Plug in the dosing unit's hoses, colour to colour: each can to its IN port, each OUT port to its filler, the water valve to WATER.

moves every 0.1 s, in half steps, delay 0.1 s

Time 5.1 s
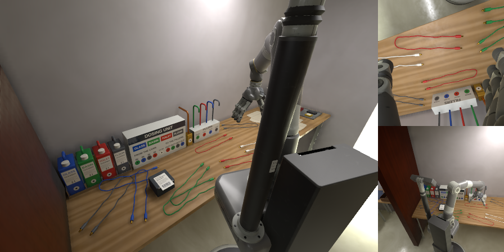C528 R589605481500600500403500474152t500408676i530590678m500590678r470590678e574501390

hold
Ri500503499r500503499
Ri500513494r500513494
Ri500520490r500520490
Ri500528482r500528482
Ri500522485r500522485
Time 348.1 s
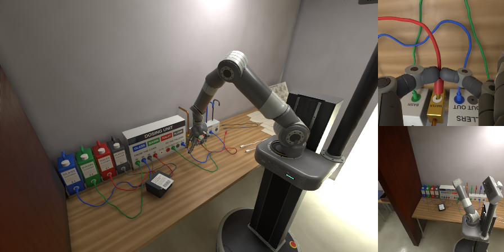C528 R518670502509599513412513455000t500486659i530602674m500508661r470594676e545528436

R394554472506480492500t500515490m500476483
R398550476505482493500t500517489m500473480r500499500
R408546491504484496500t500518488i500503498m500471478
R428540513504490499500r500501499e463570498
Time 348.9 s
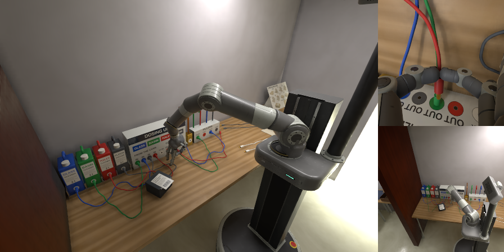C528 R481691501514597521424525439000t500486659i530605672m500508662r470594676e524560431

Rt500516490m500474482r500499501
Rt500513492i500500499m500479486r500496502
Rt500509494m500484490
Rt500510494i500502499r500498501
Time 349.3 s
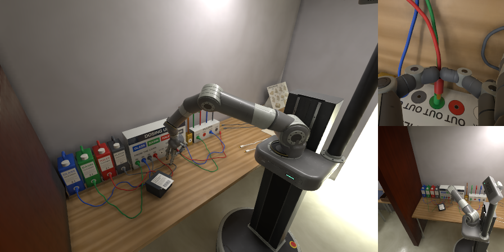C528 R480691502514597521424524439000t500486659i530603673m500508662r470592677e524561433

Ri500505497r500501499
Ri500507496r500498500
Ri500506496r500496501
Ri500502499r500482506
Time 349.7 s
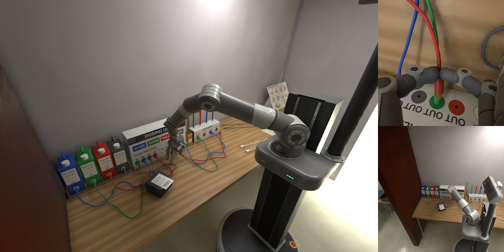C528 R480691502513597521424524439000t500486659i530604673m500508662r470591677e524561433

Ri500483509r500482505
Ri500483509r500482505
Ri500483508r500482503
Ri500483507r500482503
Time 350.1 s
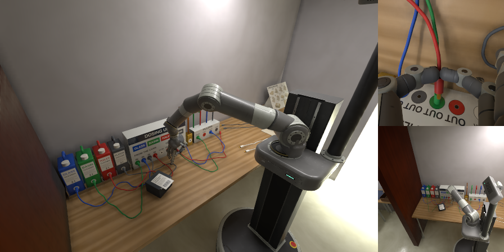C528 R480691502513597521424524439000t500486659i530593679m500508662r470571683e524561433

Ri500482506r500482502
Ri500483505r500485501
Rr500490500
hold
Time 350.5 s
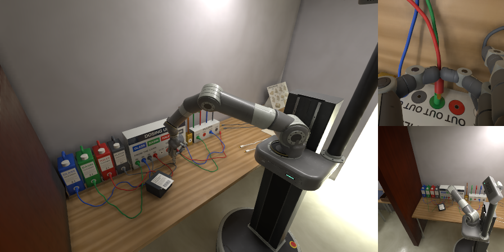C528 R480691502513597521424524439000t500488659i530573685m500508663r470551686e524561433

hold
hold
hold
Ri500507497r500500498
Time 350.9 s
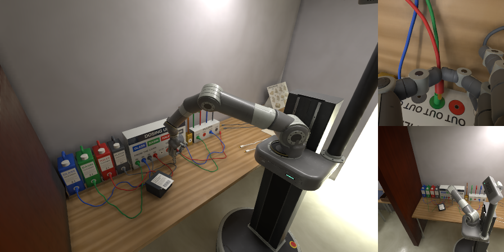C528 R480691502513597521424524439000t500490657i530571686m500508663r470548685e524561433

Ri500497500r500495498
Ri500491501r500495498
Ri500486502r500493498
Ri500489501r500493498
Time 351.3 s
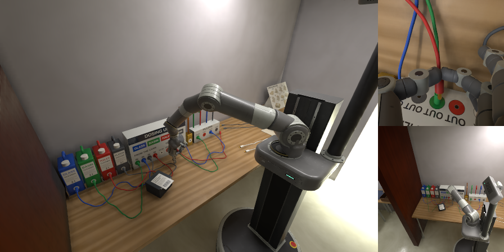C528 R480691502513597521424524439000t500490657i530569685m500507663r470544683e524561433

Ri500491500r500493498
Ri500493500r500494498
Ri500493500r500494498
hold
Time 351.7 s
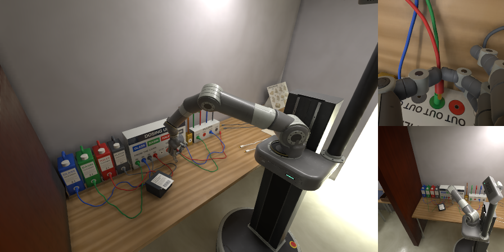C528 R480691502513597521424524439000t500490657i530557686m500507663r470537681e524561433

hold
R483512491
R466524483
R456528484500500497500
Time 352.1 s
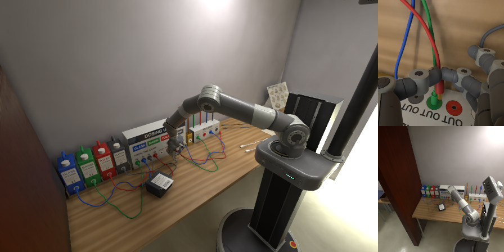C528 R478693501513597521424524439000t500490657i530552686m500507663r470533680e523562433

R455524492
R463514509
R475508523i500498498r500498498
R488506519i500500498
